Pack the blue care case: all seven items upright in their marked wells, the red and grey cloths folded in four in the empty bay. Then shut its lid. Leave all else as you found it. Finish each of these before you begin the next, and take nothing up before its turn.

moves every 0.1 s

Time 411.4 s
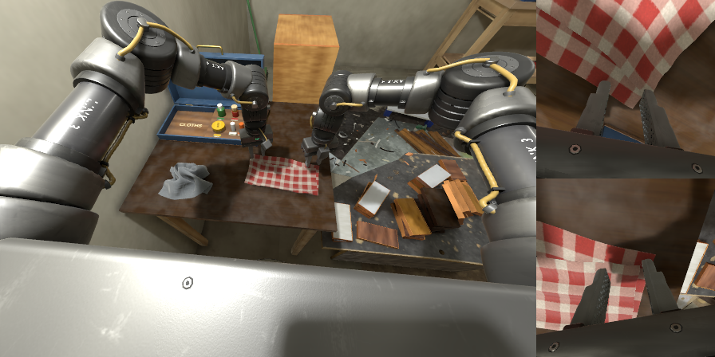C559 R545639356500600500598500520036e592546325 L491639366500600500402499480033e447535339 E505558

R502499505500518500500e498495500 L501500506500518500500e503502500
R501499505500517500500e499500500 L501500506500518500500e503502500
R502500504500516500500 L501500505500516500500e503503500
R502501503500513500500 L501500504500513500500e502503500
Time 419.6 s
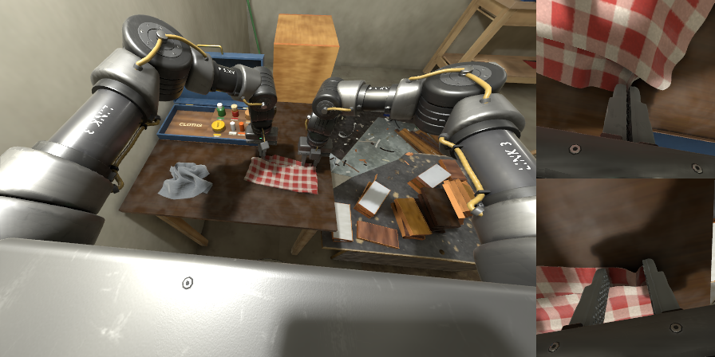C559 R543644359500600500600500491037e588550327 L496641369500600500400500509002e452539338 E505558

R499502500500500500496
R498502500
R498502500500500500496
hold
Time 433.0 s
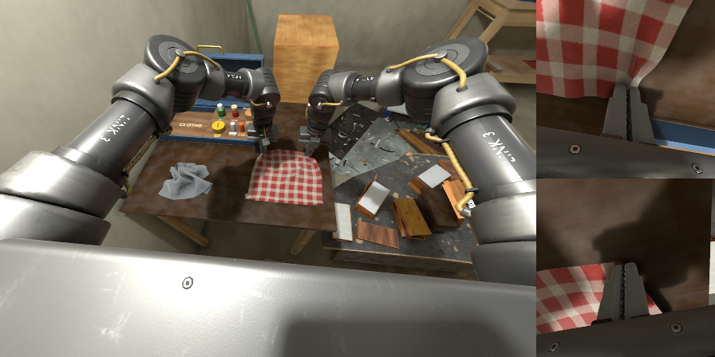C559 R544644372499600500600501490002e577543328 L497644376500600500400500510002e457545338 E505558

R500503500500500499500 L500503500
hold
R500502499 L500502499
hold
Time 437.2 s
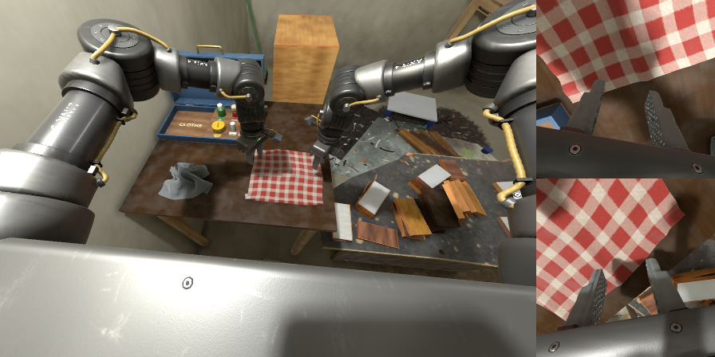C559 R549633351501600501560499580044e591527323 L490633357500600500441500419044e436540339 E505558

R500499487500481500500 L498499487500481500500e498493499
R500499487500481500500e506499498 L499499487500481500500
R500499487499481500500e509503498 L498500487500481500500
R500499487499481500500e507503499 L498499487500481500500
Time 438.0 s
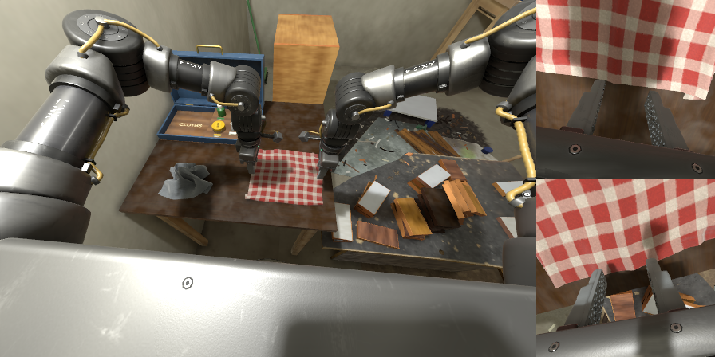C559 R549632342500600501515499599046e594526322 L488632348500600500486500401044e434537339 E505558

R500500497500495500500 L500499497500495500500
R500501499 L499500499
L500500500500499500500
hold
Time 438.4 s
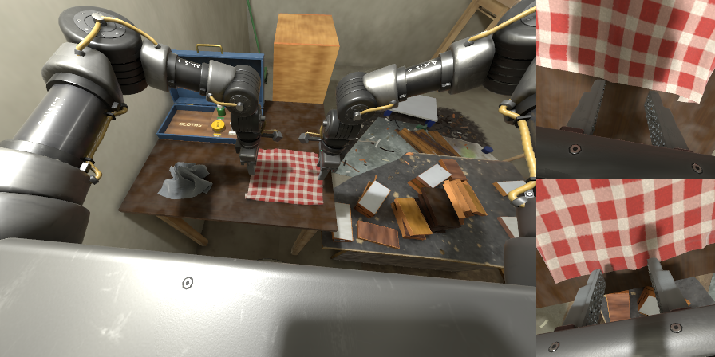C559 R549632341500600501510499599047e595525322 L488632347500600500491500400044e434536339 E505558

hold
hold
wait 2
R501501499500499500500 L500502499
R501504499 L500505499
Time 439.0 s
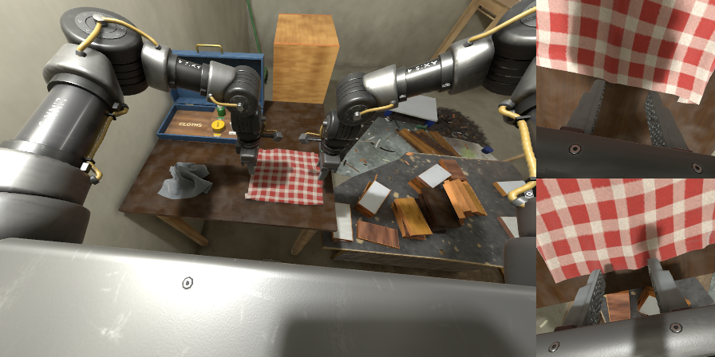C559 R549632341500600501510499600047e595525322 L488632346500600500491500400044e434536339 E505558

R502509499 L500510499
R502514499 L500514499
R502516499 L500516499500501500500
R502516500 L500516499
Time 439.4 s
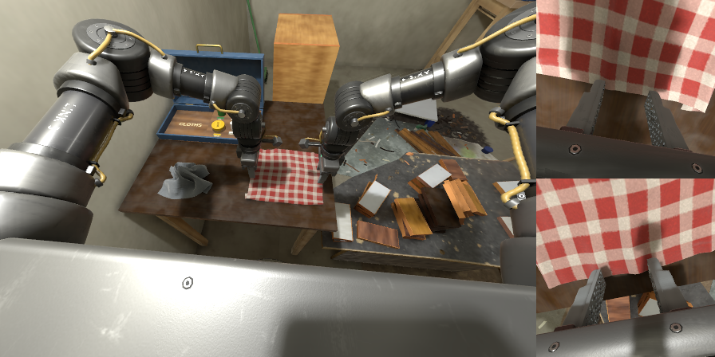C559 R550638340500600500509500600047e595529323 L488637346500600500490500400044e434540339 E505558

R502516499e501517503 L500516498
R503515499499499500500e505519502 L500516498
R502511499e505517501 L500512499
R501507500e503510500 L500507500
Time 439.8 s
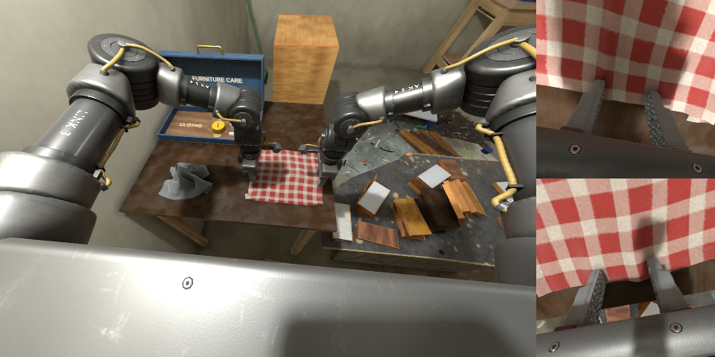C559 R550644340500600499509501600047e596536323 L488644346500600500490500401044e435545340 E505558

R500504500e498504501 L500504500
R500504499e498502501 L499503499
R499503499500500500497e498502501 L499503499
R500503500500500500496e500503500
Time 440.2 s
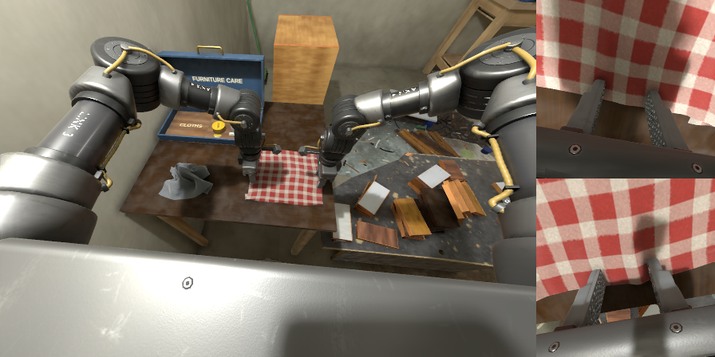C559 R550645340500600500509500600047e596538324 L488645346500600500490500400044e435546340 E505558

R500501501500500500509 L500502500
L500502500500500500503
R500501500 L500502500500500500503
hold
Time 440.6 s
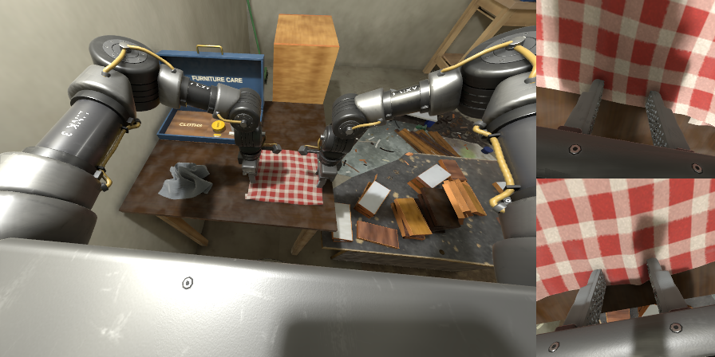C559 R550645340500600500509500600046e596537324 L488644346500600500490500400047e435546340 E505558

hold
L500502500500500500497
hold
hold
R500501500500500500495 L500502500500500500497
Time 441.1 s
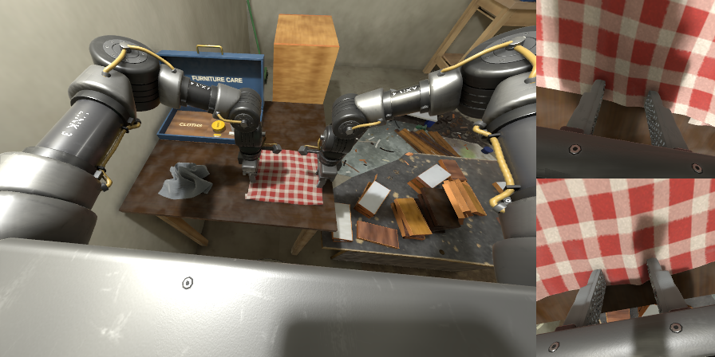C559 R550645340500600500509500600046e596537324 L488644346500600500490500400041e435546340 E505558

hold
hold
hold
R500501500500500500496 L500502500500500500495
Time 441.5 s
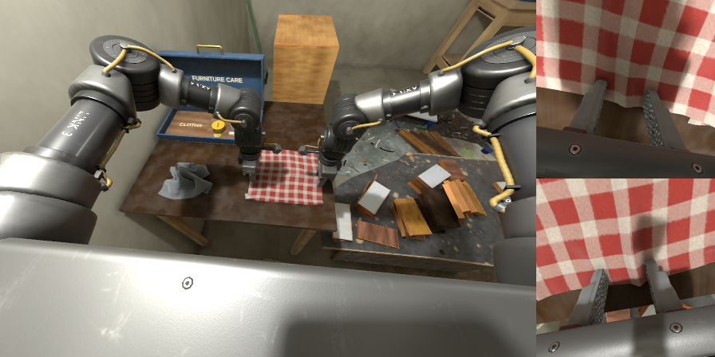C559 R550645340500600500509500600037e596537324 L488644346500600500490500401037e435546340 E505558

hold
hold
hold
R500501500500500500496 L500502500500500500496
hold
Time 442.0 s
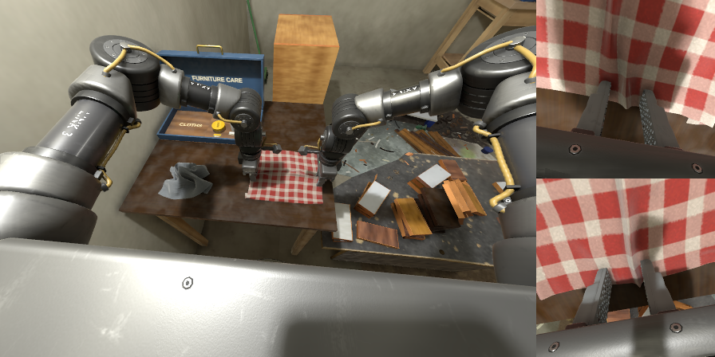C559 R550645340500600500509500600033e596537324 L488644346500600500490500401033e435546340 E505558

hold
hold
R500501501500500500495 L500502500500500500495
hold
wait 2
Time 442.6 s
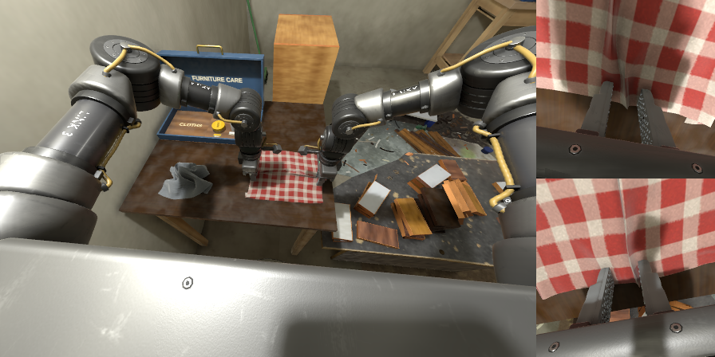C559 R550645340500600500509500600028e596537324 L488644346500600500490500401028e436546340 E505558

R500501500500500500496 L499502500500500500496
hold
hold
hold
R500501500500500500496 L499502501500500500496
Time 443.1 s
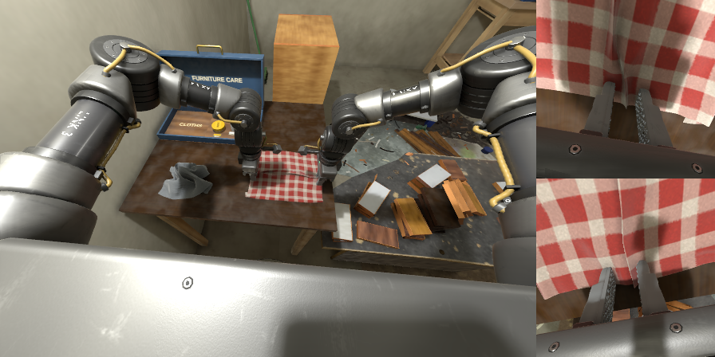C559 R550645340500600500509500600024e596537324 L488644346500600500490500401024e435546340 E505558

hold
hold
L500502500
R500501500500500500495 L500502500500500500495
